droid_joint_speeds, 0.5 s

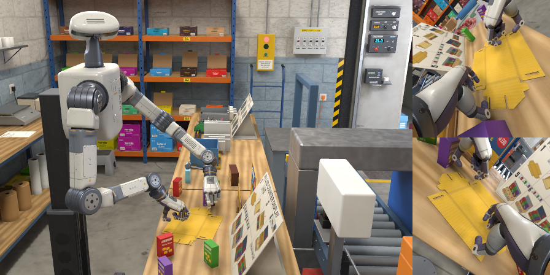R joints -3 17 -52 101 -22 -63 56, 361 -29 26, 0 0 -100, 100 10 0, 27, tips 17 18 106, 16 76 108, 6 44 74, -10 40 66, -22 39 60. L joints 40 32 -72 69 97 -44 -73, 497 106 35, 1 -7 -100, -9 99 -7, 33, tips 15 -14 109, 15 -80 110, 6 -44 74, -10 -40 66, -22 -39 60. Torso joints 912. Base. Camera 500 -1611 890, -1 96 -29, 100 1 1

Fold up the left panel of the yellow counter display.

[0.03, -0.03, 0.00, -0.04, 0.01, 0.00, -0.02, 0.46, -0.002, -0.039, 0.036, -0.002, 0.052, 0.034, 0.000, 0.000, 0.000, 0.000, 0.000, 0.000, 0.000, 0.000, 0.000, 0.00, 0.00, 0.00, -0.01, 0.00, 0.00, 0.00, 0.65, 0.000, 0.000, 0.000, 0.000, 0.000, 0.000, 0.000, 0.000, 0.000, 0.000, 0.000, 0.000, 0.000, 0.000, 0.000, 0.000, 0.000, 0.000, 0.000]
